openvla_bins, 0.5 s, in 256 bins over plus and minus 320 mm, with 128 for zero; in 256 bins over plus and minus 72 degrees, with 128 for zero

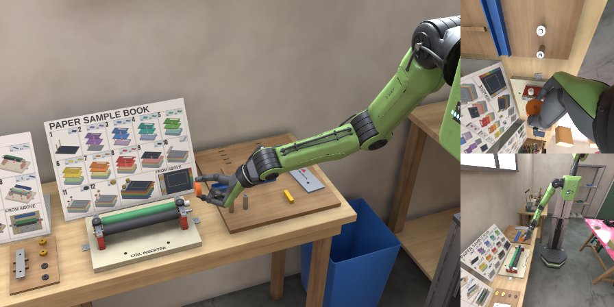R -85 98 1440, -97 -7 22, 4 88 46, 22, tips 16 21 125, 16 71 125, 6 46 62, -10 43 55. Base. Camera 1052, -1 -81 -58

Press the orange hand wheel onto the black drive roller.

127 149 141 127 128 125 18 129 132 126 128 125 126 128 128 128 128 128 128 128 128 128
